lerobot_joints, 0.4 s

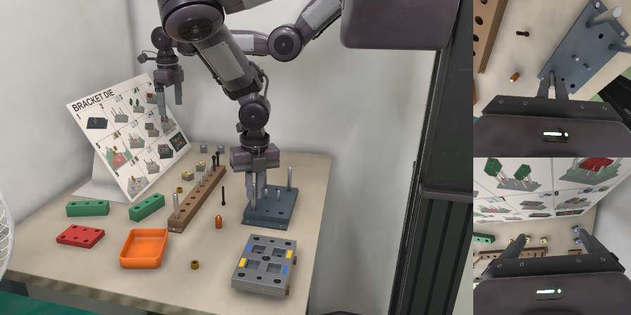R joints 42 0 0 53 -1 -94 1, 650 -226 188, 0 0 -100, 0 -100 0, 110. L joints 74 15 -125 100 -53 -23 113, 311 48 66, 1 -1 -100, -86 -50 0, 11. Torso joints 884. Camera 108 883 531, 26 -88 -39, -96 -28 -1
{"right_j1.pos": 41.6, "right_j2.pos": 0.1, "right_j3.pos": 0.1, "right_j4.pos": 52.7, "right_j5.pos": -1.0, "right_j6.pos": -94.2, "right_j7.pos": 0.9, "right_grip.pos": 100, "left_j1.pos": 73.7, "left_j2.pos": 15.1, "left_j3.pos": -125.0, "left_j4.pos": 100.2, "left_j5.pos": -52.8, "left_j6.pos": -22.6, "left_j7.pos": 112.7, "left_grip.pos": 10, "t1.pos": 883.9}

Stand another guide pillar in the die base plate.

{"right_j1.pos": 41.6, "right_j2.pos": 0.1, "right_j3.pos": 0.1, "right_j4.pos": 52.7, "right_j5.pos": -1.0, "right_j6.pos": -94.1, "right_j7.pos": 0.9, "right_grip.pos": 100, "left_j1.pos": 73.8, "left_j2.pos": 16.0, "left_j3.pos": -125.3, "left_j4.pos": 101.1, "left_j5.pos": -52.6, "left_j6.pos": -23.0, "left_j7.pos": 112.5, "left_grip.pos": 22, "t1.pos": 884.1}
